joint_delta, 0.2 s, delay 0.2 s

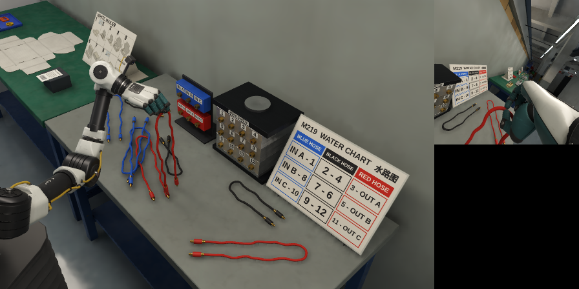R joints 63 -6 76 -79 -109 60, 529 -344 1246, 14 -49 -86, -20 -86 46, 0, tips 17 36 107, 19 53 108, 7 45 63, -10 43 56, -22 42 51. Torso joints 363. Base. Camera -425 -873 2010, 73 27 -64, 35 -94 1

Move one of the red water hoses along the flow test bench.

R399591588615503518501t503518488i504483487m500500500r500500500l500500500 B500500500
